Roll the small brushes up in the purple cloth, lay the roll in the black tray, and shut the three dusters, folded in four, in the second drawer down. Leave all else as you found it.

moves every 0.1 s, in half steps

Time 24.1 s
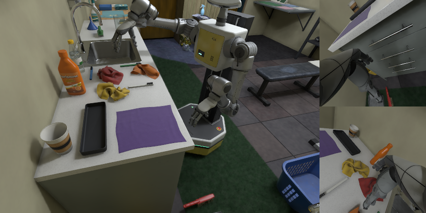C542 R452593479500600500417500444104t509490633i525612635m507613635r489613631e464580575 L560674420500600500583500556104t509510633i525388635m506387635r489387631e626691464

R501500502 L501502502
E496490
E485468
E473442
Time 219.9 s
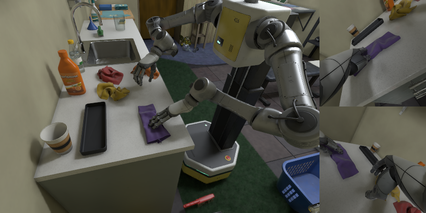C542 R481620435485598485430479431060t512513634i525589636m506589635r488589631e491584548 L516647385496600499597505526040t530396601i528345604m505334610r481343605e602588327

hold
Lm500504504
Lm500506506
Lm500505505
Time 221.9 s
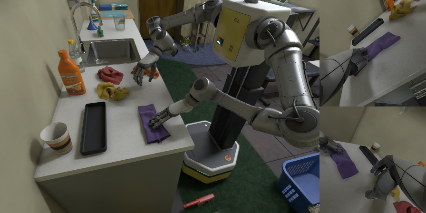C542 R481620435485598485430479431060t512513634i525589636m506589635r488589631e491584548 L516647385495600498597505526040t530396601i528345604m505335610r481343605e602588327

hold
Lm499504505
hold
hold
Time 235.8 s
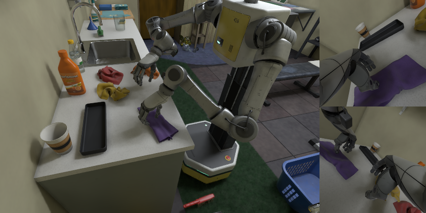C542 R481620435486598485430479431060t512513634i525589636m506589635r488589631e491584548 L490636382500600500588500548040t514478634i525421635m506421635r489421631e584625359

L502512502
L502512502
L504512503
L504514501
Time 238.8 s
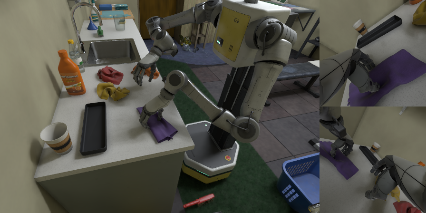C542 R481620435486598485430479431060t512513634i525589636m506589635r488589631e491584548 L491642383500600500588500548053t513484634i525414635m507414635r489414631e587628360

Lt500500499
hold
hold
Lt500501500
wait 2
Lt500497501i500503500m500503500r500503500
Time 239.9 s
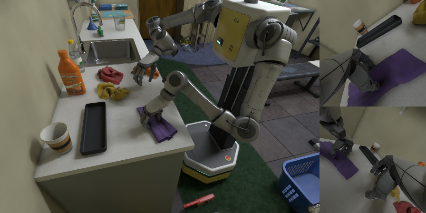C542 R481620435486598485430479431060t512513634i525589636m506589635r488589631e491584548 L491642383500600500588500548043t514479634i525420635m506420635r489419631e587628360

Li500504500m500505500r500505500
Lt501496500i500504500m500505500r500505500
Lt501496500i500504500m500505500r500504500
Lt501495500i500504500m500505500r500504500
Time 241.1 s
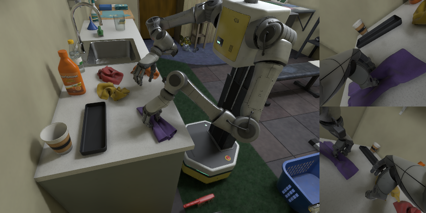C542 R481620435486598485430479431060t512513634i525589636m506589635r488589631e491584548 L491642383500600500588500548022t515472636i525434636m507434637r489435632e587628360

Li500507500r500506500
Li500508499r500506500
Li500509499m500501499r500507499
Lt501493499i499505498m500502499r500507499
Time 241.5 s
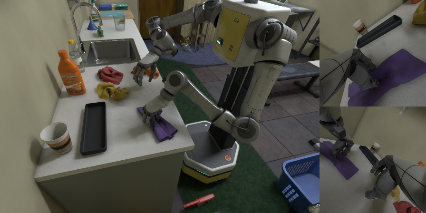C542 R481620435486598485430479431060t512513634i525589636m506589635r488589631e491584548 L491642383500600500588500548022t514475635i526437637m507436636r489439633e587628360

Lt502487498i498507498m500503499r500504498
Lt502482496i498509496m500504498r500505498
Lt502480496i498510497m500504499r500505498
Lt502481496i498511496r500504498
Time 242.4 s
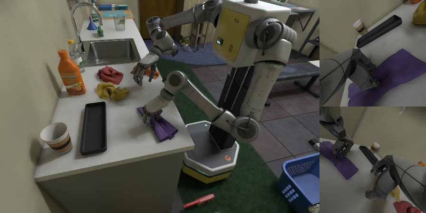C542 R481620435486598485430479431060t512513634i525589636m506589635r488589631e491584548 L491642383500600500588500548021t514475635i525438637m507438635r488439632e587628360

Lt502480496
Lt502480496
Lt502480496
L504500501t502480495
L504496501t502480495
L504488503t502480495
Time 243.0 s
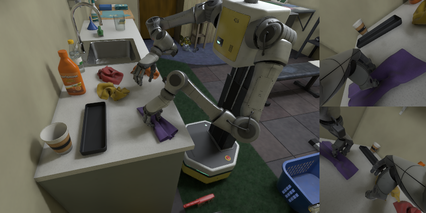C542 R481620435486598485430479431060t512513634i525589636m506589635r488589631e491584548 L492642383500600500588500548020t514474635i525438637m507438635r488439632e587628360

L506480503t502481496r500503499
L505476505t502481496
L506476503t502481496
L506476503t502481496
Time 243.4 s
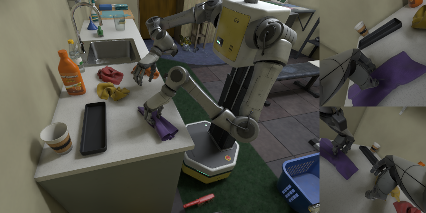C542 R481620435486598485430479431060t512513634i525589636m506589635r488589631e491584548 L492637384500600500588500548020t514474635i525438637m507438635r488439632e586627360

L506476503t502481495m499504498
L506478503t502481495
L504484503t502481496
L504490503t502481496
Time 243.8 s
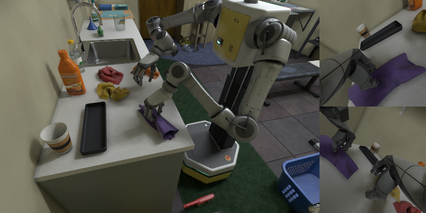C542 R481620435486598485430479431060t512513634i525589636m506589635r488589631e491584548 L493633384500600500588500548020t514474635i525438637m506438635r488439632e584626359

Lt502481496
Lt502481496
Lt502481496
Lt502481496
Lt502481496
Lt502481496
L504498503t502481496
L506492503498502502500t502481496
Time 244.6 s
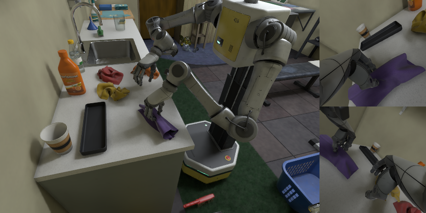C542 R481620435486598485430479431060t512513634i525589636m506589635r488589631e491584548 L493632384500600500588500548020t514474635i525438637m506438635r488439632e584626359

L507486503497504504500t502480496
L511480504497504504500t502480496
L513476507497504504500t502480495i498511496
L513474507497506506500t502480495i498512496
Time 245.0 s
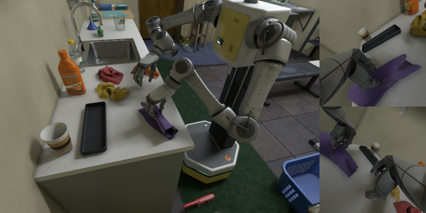C542 R481620435486598485430479431060t512513634i525589636m506589635r488589631e491584548 L495627385497600498589504545020t514474636i525438637m506438635r488439632e584625358

L511476506497506506500t502480495
L511476506499506504500t502480495e496486487
L511474506499506504500t502480495e494486487
L513474507497506506500t502480495
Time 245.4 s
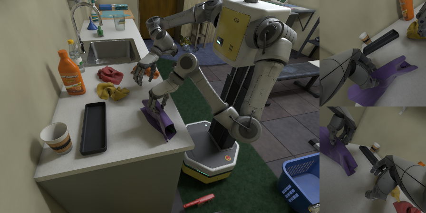C542 R481620435486598485430479431060t512513634i525589636m506589635r488589631e491584548 L497622386493600497591508541019t514474636i525438637m506438635r488439632e585623356

L511478506497506506500t502480495
L509484506t502480495
L506490503500502502500t502480495
Lt502480495
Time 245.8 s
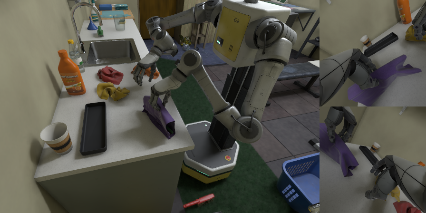C542 R481620435486598485430479431060t512513634i525589636m506589635r488589631e491584548 L498619386491599496592510539020t514474635i525438637m506439635r488439632e585623355

Lt502480495
Lt502480495
Lt502480495
Lt502480495
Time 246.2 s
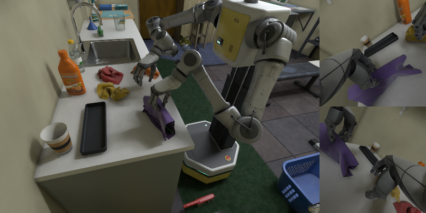C542 R481620435486598485430479431060t512513634i525589636m506589635r488589631e491584548 L498619386491599496592510539020t514474635i525438637m506439635r488439632e585623355

Lt502480495
Lt502480495
Lt502480495
Lt502480495
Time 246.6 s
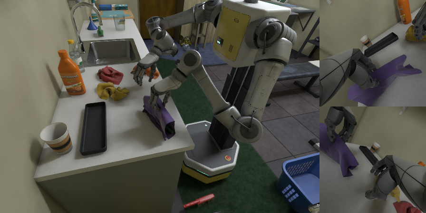C542 R481620435486598485430479431060t512513634i525589636m506589635r488589631e491584548 L498619386491599496592510539020t514474635i525438637m506439635r488439632e585623355

Lt502480495
L504496503t502480495
L506488503504502503500t502480495
L506480503505504505500t502480495
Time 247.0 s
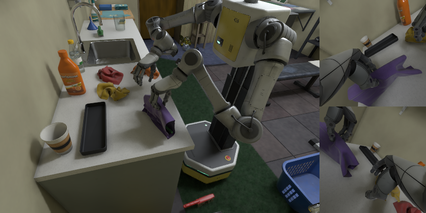C542 R480620435486598485430479431060t512513634i525589636m506589635r488589631e491584548 L499617387489599498592511538020t514474635i525438637m506439635r488439632e585623355

L508476502507506507500t502480495
L510472502508506510500t502480495
L509472504508506510500t502480495
L509470504509506508500t502480495
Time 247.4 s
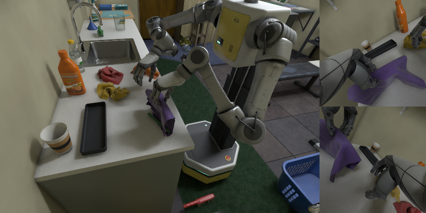C542 R481620435486598485430479431060t512513634i525589636m506589635r488589631e491584548 L500611387483599504593514535020t514474635i525439637m506439635r488439632e587623354

L507470503509506508500t502480495
L507472503509506508500t502480495
L509472504509506508500t502480496m500504499
L509470504508506510500t502480496
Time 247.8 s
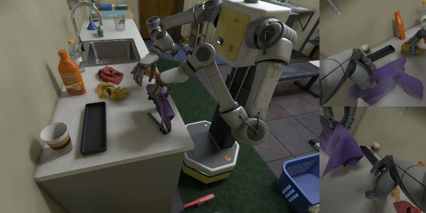C542 R481620435486598485430479431060t512513634i525589636m506589635r488589631e491584548 L501605388478597511593518532020t514475636i525439636m506439635r488439632e588623354

L507472503508506510500t502480495
L507478503509504508500t503479495
L506482501507502505500t503479495m500504498
L504490501504502503500t503479495
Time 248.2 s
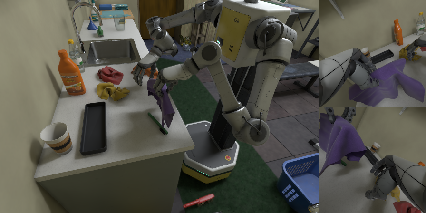C542 R481620435486598485430479431060t512513634i525589636m506589635r488589631e491584548 L502600388473595517593521530019t514475636i525439636m506439635r488439632e589623353

Lt503479495
Lt503479495
Lt503479495
Lt503479495
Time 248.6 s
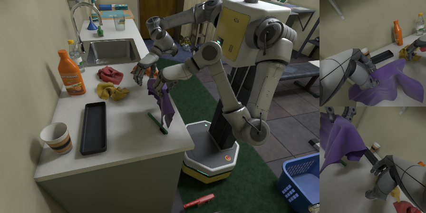C542 R481620435486598485430479431060t512513634i525589636m506589635r488589631e491584548 L502600388474595517593521530019t514475636i525439636m506439635r488439632e589623353

Lt503479495
Lt503479495
Lt503479495
Lt503479495
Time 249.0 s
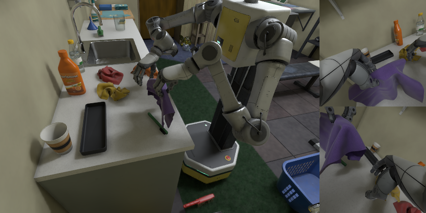C542 R481620435486598485430479431060t512513634i525589636m506589635r488589631e491584548 L502600388474595517593521530019t514475636i525439636m506439635r488439632e589623353

Lt503479495
R502502500t501504500i499498500m500497500r500498500 L502500500t503479495
R503504496t501507500i499495500m500494500r500494500 L502498492t503479495
R503506493500502498500t502510500i500491500m500491500r500491500 L501496482t503479495
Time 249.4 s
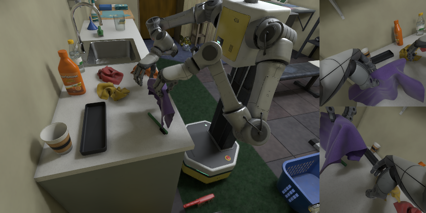C542 R481621434486598485430479431051t513518634i525586636m506584635r488585631e491584548 L502600387474595517593521530019t514475636i525439636m506439635r488439632e590623353

R503508486501504496500t501504500i500490500m500495500r500494500 L500492469t503479495
R502510480501504496500t501504500i500494499m500495500r500495500 L499492461t503479495
R504510478501502496500t501503500i500496499m500496500r500496500 L500490457t503479495
R504510480501502494500 L502490460t503479495
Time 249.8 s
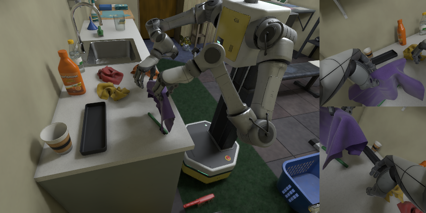C542 R481623430489598486428482433038t514523634i525577635m506577635r488578631e491585543 L501598379474595517593521530019t514475636i525439636m506439635r488439632e592620350

R504510480501504494500i500498500m500499500 L502490460t503479495
R504510480501504496500t500499500i500501500m500499500 L499490461t503479495
R504512480501504496500t500501500i500501500 L499490463t503479495
R505512476499504496500t500505499i500498500m500498500 L500492467t503479495
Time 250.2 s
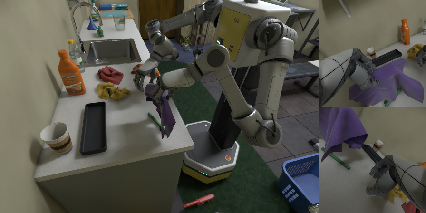C542 R482625426492599487425486435036t514524634i525577635m506576635r488577631e491587538 L501596370474595517593520530019t514475636i525439636m506439635r488439632e595618346

R505512473501504496500t500502500i500499500m501500500 L501494476t503479495
R508514469501502494500m500501500 L499496484t503479495
R507516465501502494500m500501500e498496459 L500496490t503479495
R507516463501504494500t500499500 L499496494t503479495
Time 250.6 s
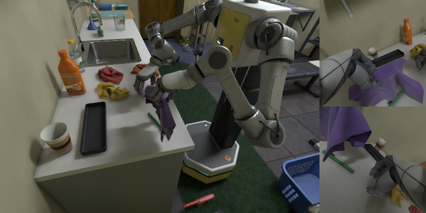C542 R483628418496599488424490436034t514526634i525576635m507576635r488577631e491588530 L501595366474595517593521530019t514475636i525439636m506439635r488439632e596617345

R509514463501504494500 L498498498t503479495
R509514463501502494500 L500500498t503479495
R507514463501502496500 L500498498t503479495
R508516461501504496500 L501498496t503479495
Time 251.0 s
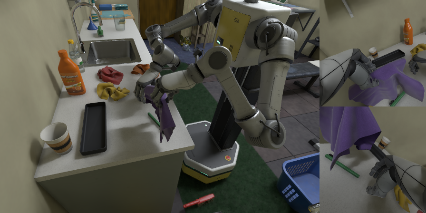C542 R485631410500599490422494438035t514525634i525576635m507576635r488577631e492589521 L500594365474595517593521530019t514475636i525439636m506439635r488439632e596616344

R510516461501504494500 L499498496t503479495
R510516461501504494500 L499498496t503479495
R509516463501502494500e506498456 L499498496t503479495
R506514467501502496500e506496458 L500498498t503479495
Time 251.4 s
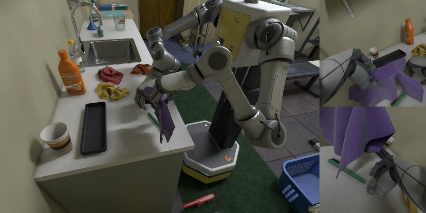C542 R486634401505600491420499440035t514525634i525576635m507576635r488577631e494590511 L499594364474595517593521530019t514475636i525439636m506439635r488439632e596615344

R505512473501502496500e504494466 L500498498t503479495
R506508481 Lt503479495
Lt503479495
Lt503479495
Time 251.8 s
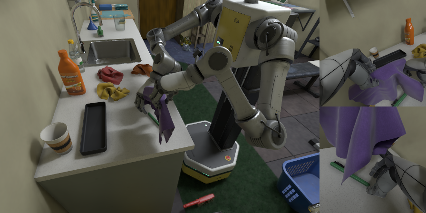C542 R487636397506599492420500440035t514525634i525576635m507576635r488577631e495590507 L499594363474595517593521530019t514475636i525439636m506439635r488439632e596615344

Lt503479495
Lt503479495
Lt503479495
Lt503479495
R500502500 Lt503479495
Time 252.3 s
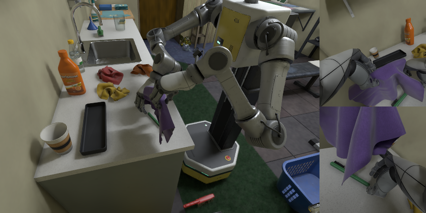C542 R487636398506599492420500440035t514525634i525576635m507576635r488577631e495590507 L499594363474595517593521530019t514475636i525439636m506439635r488439632e596615344

Lt503479495
Lt503479495
R502500502500502500500 Lt503479495
Lt503479495
Lt503479495
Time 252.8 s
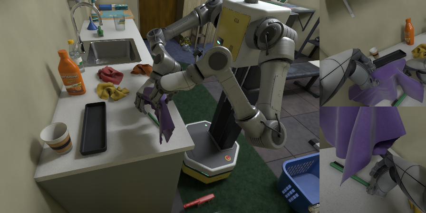C542 R487636397506599492419500441035t514525634i525576635m507576635r488577631e495590506 L499594363474595517593521530019t514475636i525439636m506439635r488439632e596615344

R502504500 Lt503479495
R505508497 Lt503479495
R509514494 Lt503479495
R514518492502500500500 Lt503479495
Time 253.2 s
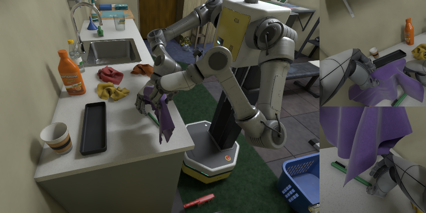C542 R488638396506599492419500441035t514525634i525576635m507576635r488577631e496591505 L499594363474595517593521530019t514475636i525439636m506439635r488439632e596615344

R514522492 Lt503479495
R511524494502500502500 Lt503479495
R507522497 Lt503479495
R502516500 Lt503479495
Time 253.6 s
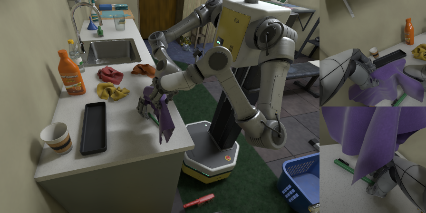C542 R489642394505600493419500441035t514525634i525576635m507576635r488577631e498594503 L499594363474595517593521530019t514475636i525439636m506439635r488439632e596615344

R502510502 Lt503479495
Lt503479495
Lt503479495
Lt503479495
Rm500499500r500499500 Lt503479495
Rt501504500i500497500m500496500r500496500 Lt503479495
Ri500496500m500495500r500495500 Lt503479495
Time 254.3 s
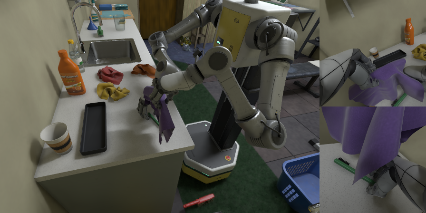C542 R489643394505600493419500441033t514526634i525575635m507575635r488576631e498594503 L499594363474595517593521530019t514475636i525439636m506439635r488439632e596615344

Rt501504500i500496500m500495500r500495500 Lt503479495
Rt501504500i500496500m500495500r500495500 Lt503479495
Ri500496500m500495500r500495500 Lt503479495
Rt501503500i500496500m500495500r500495500 Lt503479495
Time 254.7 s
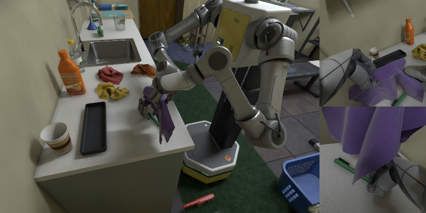C542 R489643394505600493419500441022t515531634i525570635m507568635r488569631e498594503 L499594363474595517593521530019t514475636i525439636m506439635r488439632e596615344

Rt500503500i500496500m500495500r500495500 Lt503479495
Rt501503500i500496500m500495500r500495500 Lt503479495
Rt501503500i500496500m500495500r500495500 Lt503479495
Rt501504500i500496500m500494500r500495500 Lt503479495
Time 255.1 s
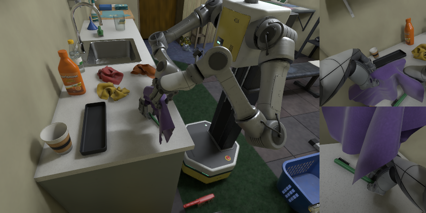C542 R489643394505600493419500441013t516534634i525565635m507562636r488563631e498594503 L499594363474595517593521530019t514475636i525439636m506439635r488439632e596615344

Ri500496500m500494499r500495500 Lt503479495
Rt500499500i500496500m500499499r500495500 Lt503479495
R502502502i500495500m500500499r500496500 Lt503479495
Ri500497500 Lt503479495
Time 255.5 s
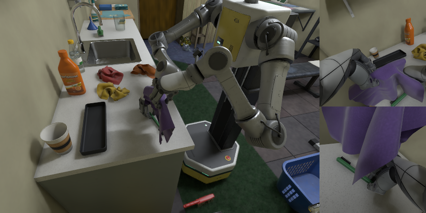C542 R489643394505600493419500441010t516534634i525561636m507560635r488557632e498594503 L499594363474595517593521530019t514475636i525439636m506439635r488439632e596615344

Rt501507499i500499499m500498500r500498500 Lt503479495
Rt501512497i499499498m500497499 Lt503479495
Rt501511497i499498498r500498499 Lt503479495
Rt501509498i499495499m500497499r500497499 Lt503479495
